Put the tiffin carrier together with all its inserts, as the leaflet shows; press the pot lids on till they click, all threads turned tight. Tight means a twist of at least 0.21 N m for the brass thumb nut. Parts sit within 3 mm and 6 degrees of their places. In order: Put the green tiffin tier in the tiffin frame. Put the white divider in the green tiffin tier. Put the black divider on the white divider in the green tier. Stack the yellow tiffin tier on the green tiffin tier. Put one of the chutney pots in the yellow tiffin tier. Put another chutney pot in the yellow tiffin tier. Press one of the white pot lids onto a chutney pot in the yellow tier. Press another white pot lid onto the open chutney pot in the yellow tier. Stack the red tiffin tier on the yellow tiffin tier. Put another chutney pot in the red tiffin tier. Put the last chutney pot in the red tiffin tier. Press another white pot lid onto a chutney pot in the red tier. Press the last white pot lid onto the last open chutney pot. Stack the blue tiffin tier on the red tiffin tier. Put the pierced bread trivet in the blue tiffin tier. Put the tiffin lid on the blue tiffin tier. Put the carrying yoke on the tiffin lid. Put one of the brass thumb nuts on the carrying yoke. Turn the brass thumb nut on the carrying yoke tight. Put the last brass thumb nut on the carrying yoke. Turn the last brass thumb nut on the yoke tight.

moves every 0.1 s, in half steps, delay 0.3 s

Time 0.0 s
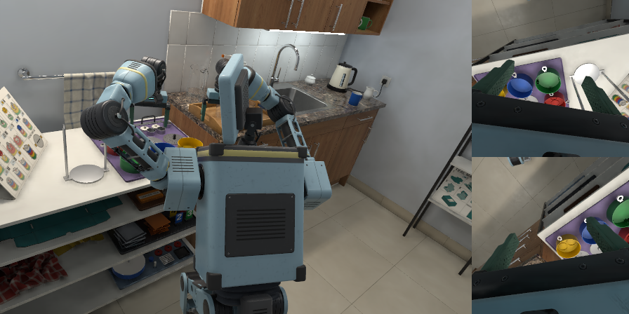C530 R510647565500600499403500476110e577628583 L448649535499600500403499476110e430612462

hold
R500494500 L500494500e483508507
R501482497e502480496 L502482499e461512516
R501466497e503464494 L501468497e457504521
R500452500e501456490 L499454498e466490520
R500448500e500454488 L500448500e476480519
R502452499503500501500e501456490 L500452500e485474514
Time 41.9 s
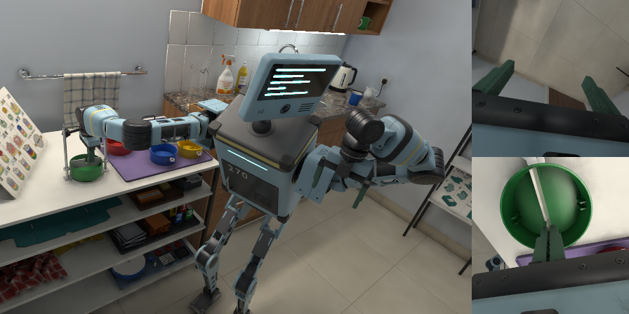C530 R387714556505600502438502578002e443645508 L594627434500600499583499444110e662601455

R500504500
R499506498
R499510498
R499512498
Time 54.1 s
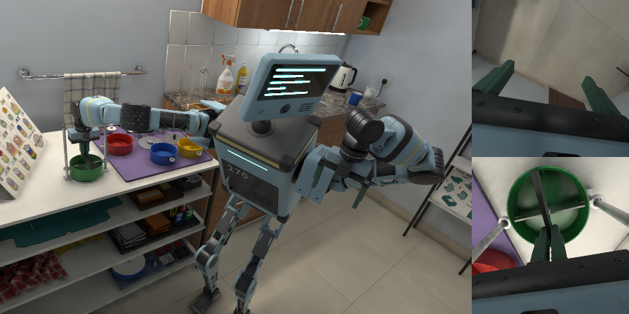C530 R380710557501600500422500437005e440632515 L594627434500600499583499444110e661601455

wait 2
R500498500
R500502500
R500508500
R500512500
R500512500
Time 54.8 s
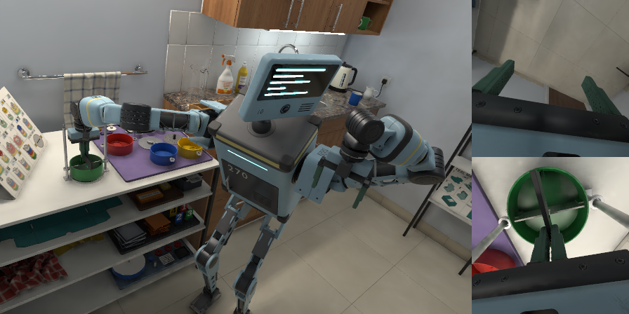C530 R380710557501600500422500437005e440632514 L594627434500600499583499444110e661601455

hold
R503504501
R500502500
hold
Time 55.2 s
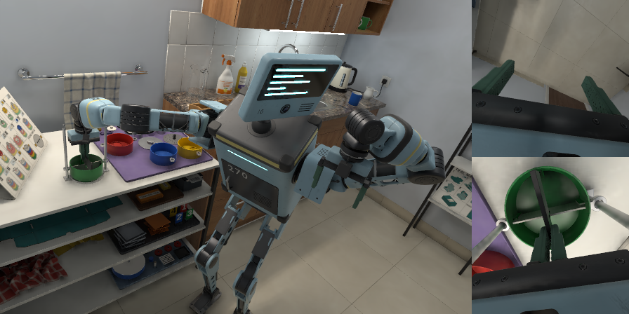C530 R380712557501600500422500437005e439633514 L594627434500600499583499444110e661601455

hold
R501502502
hold
R499502498
R499502498
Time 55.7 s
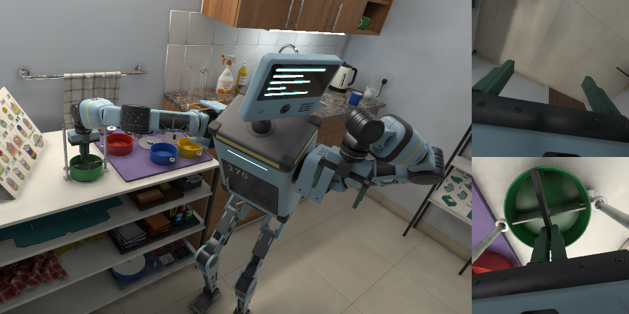C530 R380712557501600500422500437005e439633514 L594627434500600499583499444110e661601455

R500502500
R500504500
R500506500
R500506500
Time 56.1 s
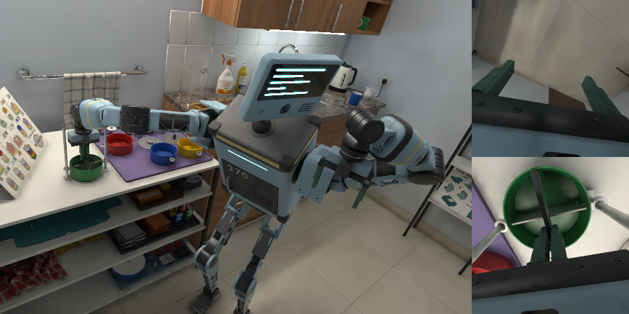C530 R380713556501600500422500437005e439634514 L594627434500600499583499444110e661601455

R500506500
R500506500
R502504499
R500502500
